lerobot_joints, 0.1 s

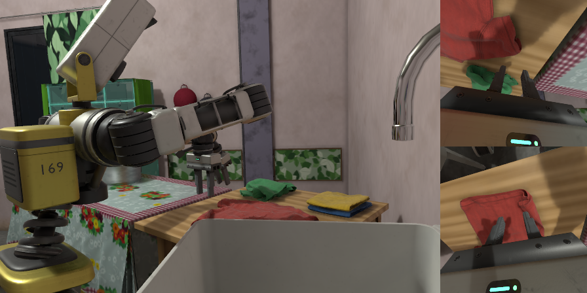R joints 102 12 -105 94 -79 77 -104, 413 5 124, 0 0 -100, -5 100 0, 39. L joints 78 21 -76 54 63 -75 37, 656 175 89, 34 2 -94, -6 100 0, 33. Torso joints 304. Base. Camera -309 -837 400, 68 72 -12, 72 -69 -5
{"right_j1.pos": 102.1, "right_j2.pos": 12.4, "right_j3.pos": -105.2, "right_j4.pos": 94.1, "right_j5.pos": -78.6, "right_j6.pos": 76.8, "right_j7.pos": -104.3, "right_grip.pos": 36, "left_j1.pos": 78.1, "left_j2.pos": 20.5, "left_j3.pos": -76.1, "left_j4.pos": 54.4, "left_j5.pos": 63.3, "left_j6.pos": -75.0, "left_j7.pos": 37.1, "left_grip.pos": 30, "t1.pos": 304.4, "forward.pos": 0.0, "left.pos": 0.0, "turn_left.pos": 0.0}

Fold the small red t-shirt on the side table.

{"right_j1.pos": 101.3, "right_j2.pos": 11.7, "right_j3.pos": -105.6, "right_j4.pos": 93.2, "right_j5.pos": -79.2, "right_j6.pos": 76.3, "right_j7.pos": -104.4, "right_grip.pos": 36, "left_j1.pos": 77.6, "left_j2.pos": 20.9, "left_j3.pos": -75.8, "left_j4.pos": 54.6, "left_j5.pos": 63.6, "left_j6.pos": -74.5, "left_j7.pos": 36.4, "left_grip.pos": 30, "t1.pos": 304.4, "forward.pos": 0.3, "left.pos": 0.0, "turn_left.pos": 0.0}
